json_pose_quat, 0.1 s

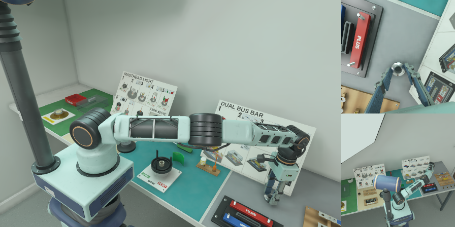R 375 -573 28, -1 0 -100, 86 51 -1, 43. Base. Camera -348 -497 712, 76 43 -49, 51 -86 4
{"arm": {"position": [0.375, -0.573, 0.028], "rotation": [0.005, -0.497, -0.868, 0.000], "gripper": 0.043}, "base": [0.000, 0.000, 0.000]}

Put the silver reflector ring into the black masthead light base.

{"arm": {"position": [0.375, -0.573, 0.040], "rotation": [0.004, -0.497, -0.868, 0.000], "gripper": 0.038}}
